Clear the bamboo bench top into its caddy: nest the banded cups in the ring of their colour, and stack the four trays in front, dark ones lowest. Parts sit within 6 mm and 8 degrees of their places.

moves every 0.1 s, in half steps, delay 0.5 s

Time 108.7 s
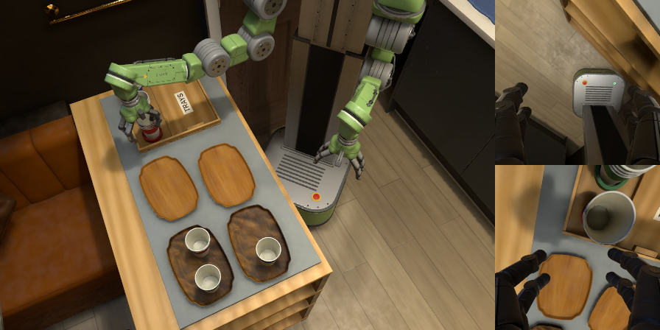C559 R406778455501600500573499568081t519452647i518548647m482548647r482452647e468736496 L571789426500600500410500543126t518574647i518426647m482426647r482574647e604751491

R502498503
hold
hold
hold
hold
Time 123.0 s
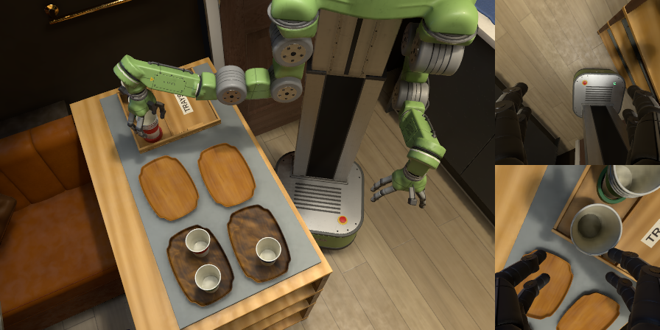C559 R411779462499600500553500585081t519452647i518548647m482548647r482452647e485740469 L614789395500600500401500516126t518574647i518426647m482426647r482574647e627751466

R549504401
R547502402
R547502402
R549504401
R548502400
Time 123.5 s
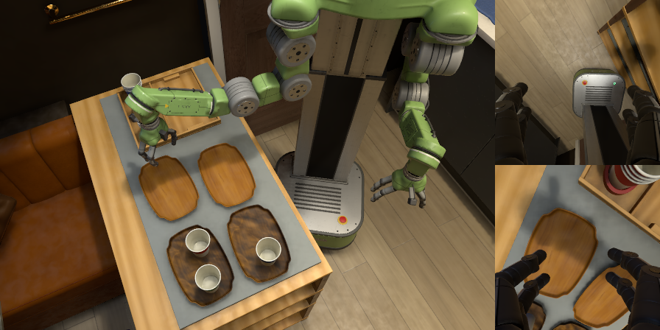C559 R424781434499600501552500585081t519452647i518548647m482548647r482452647e492743460 L614789395500600500401500516126t518574647i518426647m482426647r482574647e627751466

R547502402
R547502402
R547502402
R547502402
R547502402
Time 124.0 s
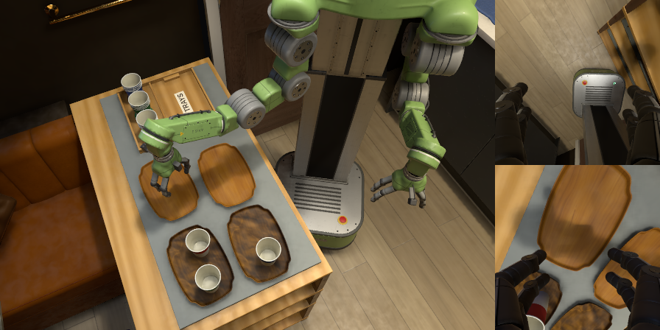C559 R437782407499600501552499585081t519452647i518548647m482548647r482452647e495745450 L614789395500600500401500516126t518574647i518426647m482426647r482574647e627751466

R544502406
R538500424
R527498447
R514498476
R504498495
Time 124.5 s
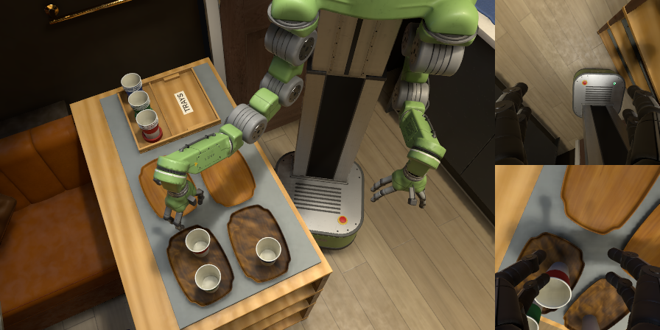C559 R449783380500600501552499585081t519452647i518548647m482548647r482452647e496745435 L614789395500600500401500516126t518574647i518426647m482426647r482574647e627751467

hold
hold
hold
hold
hold
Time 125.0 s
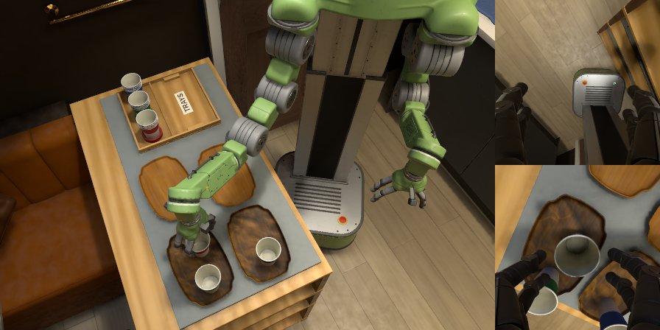C559 R458784361499600501552499585081t519452647i518548647m482548647r482452647e497743424 L614789395500600500401500516126t518574647i518426647m482426647r482574647e627751467

R500498504
hold
hold
R501498502
hold
R501508502
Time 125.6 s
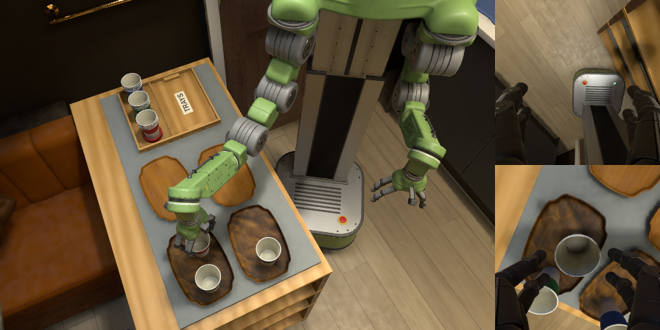C559 R458784361500600500552500585081t519452647i518548647m482548647r482452647e497744424 L614789395500600500401500516126t518574647i518426647m482426647r482574647e627751467

R501522502499500498500
R501528502t500502500i500499500m500499500r500501500
R501526502t500503500i500496500m500496500r500504500
R501518502i500498500m500498500r500502500
R502508503t500502500i500497500m500497500r500503500
Rt500502500i500497500m500497500r500503500
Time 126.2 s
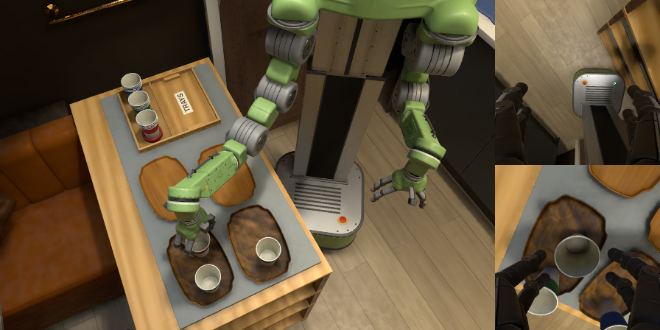C559 R457785362500600500552500585081t519452647i518548647m482548647r482452647e497744424 L614789395500600500401500516126t518574647i518426647m482426647r482574647e627751467

Rt500500499i500498500m500498500r500502500
R501498502t500501500i500496500m500496500r500504500
Rt500503500i500496500m500496500r500504500
Rt500505501i500495500m500495500r500505500
Rt500505500i500495500m500495500r500505500
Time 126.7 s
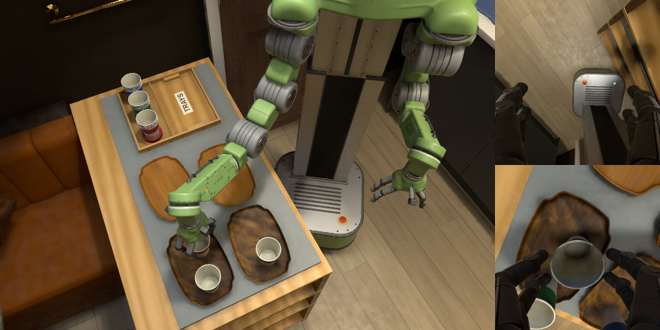C559 R457791362500600500552500585076t519454647i518546647m482546647r482454647e497747425 L614789395500600500401500516126t518574647i518426647m482426647r482574647e627751467

Rt500505500i500495500m500495500r500500499
Rt500502500i500496500r500504500
hold
Rm500498500
hold
hold
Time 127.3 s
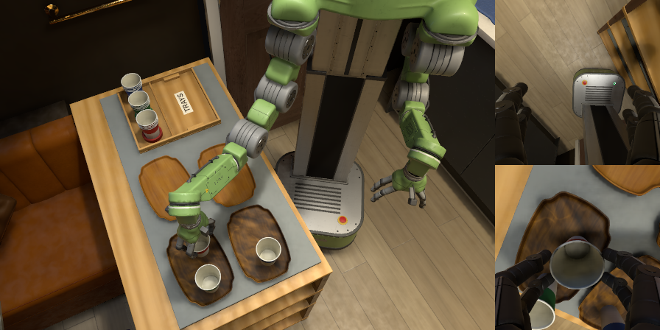C559 R457791362500600500552500585066t519459647i518540647m482540647r482459647e497748425 L614789395500600500401500516126t518574647i518426647m482426647r482574647e627751467

R500480504
R496460509m500497499
R479452536
R462454562
R452462580m500498500
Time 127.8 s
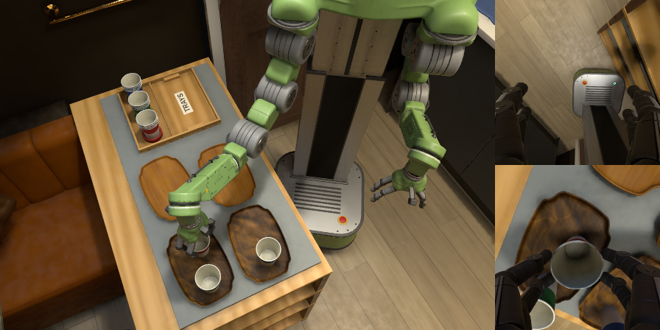C559 R457791362500600500552500585064t519459647i518539647m482539647r482460647e497748425 L614789395500600500401500516126t518574647i518426647m482426647r482574647e627751467

R447470587
R446476590
R446476590
R450478588
R449478591
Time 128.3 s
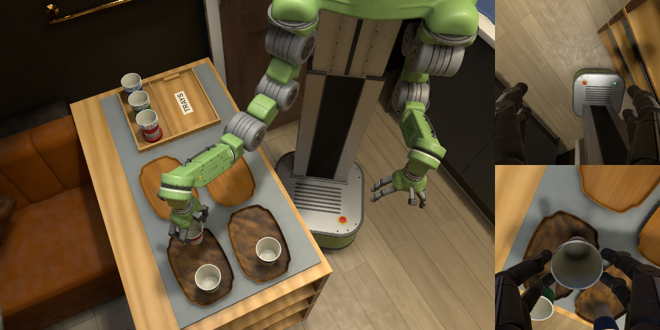C559 R451781371500600499552500585063t519459647i518539647m482539646r482460647e496744429 L615789395500600500401500516126t518574647i518426647m482426647r482574647e627751467

R452478591
R453476593
R455476592
R457476593
R458476594
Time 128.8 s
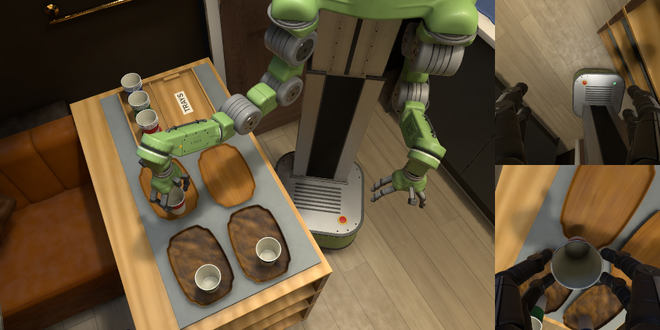C559 R437775395500600499552500585063t519460647i518538647m482539647r482461647e492739441 L614789395500600500401500516126t518574647i518426647m482426647r482574647e627751467

R459478596
R463478594
R464476596
R467476597
R469476600
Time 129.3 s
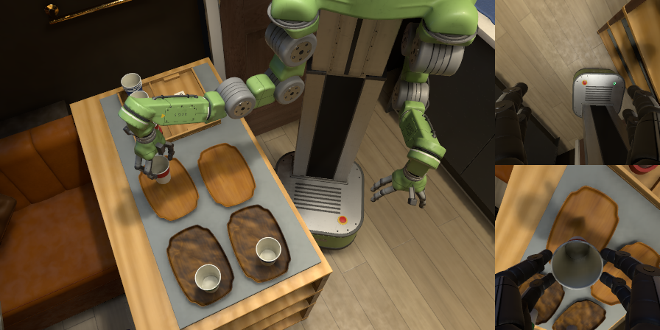C559 R424769420501600499552500585063t519460647i518538647m482539647r482461647e488733452 L614789395500600500401500516126t518574647i518426647m482426647r482574647e627751466

R470476599
R473476600
R476480600
R478484597
R485498576
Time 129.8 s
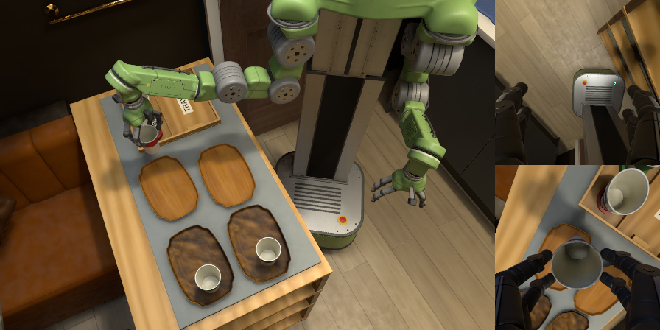C559 R413763446501600499552500585063t519460647i518538647m482539647r482461647e484727462 L614789395500600500401500516126t518574647i518426647m482426647r482574647e627751466

R489510553
R495508526
hold
hold
hold
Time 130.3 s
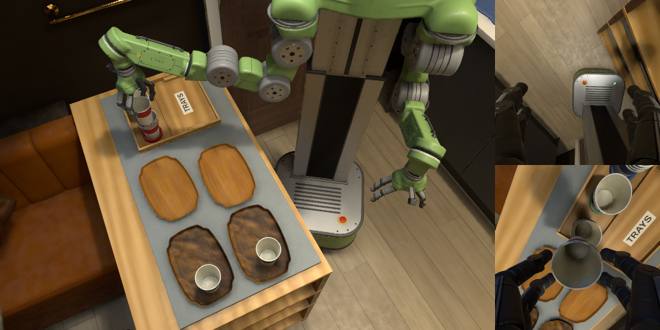C559 R405759472501600499552500585063t519460647i518538647m482538647r482461647e478721472 L614789395500600500401500516126t518574647i518426647m482426647r482574647e627751466

hold
hold
R503518501
R503540501
R503564501r500502499
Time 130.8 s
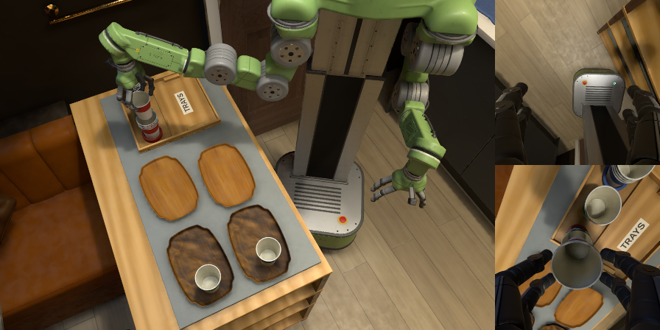C559 R404760477500600500552500585063t519460647i518538647m482538647r482461647e477721475 L614789395500600500401500516126t518574647i518426647m482426647r482574647e627751466

R503576501
R503570501
R503554501
R503538501
R502524499i500499500m500499500r500501500
R503512501
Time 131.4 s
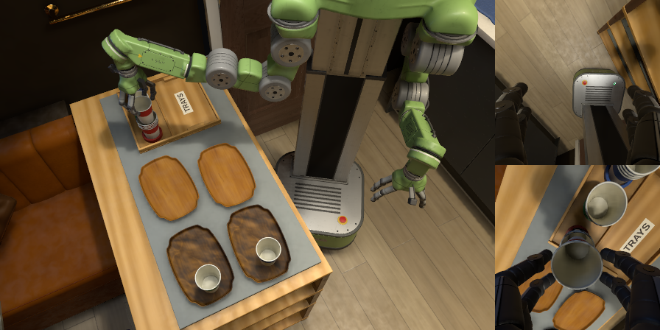C559 R404768477501600500552500585063t519460647i518538647m482538647r482461647e478728475 L614789395500600500401500516126t518574647i518426647m482426647r482574647e627751466

Rt500499500i500501500m500501500r500499500
Rt500498500i500502500m500502500
Rt500497500i500503500m500503500r500498500
Rt500497500i500503500m500503500r500497500
Rt500494500i500507500m500506500r500494500
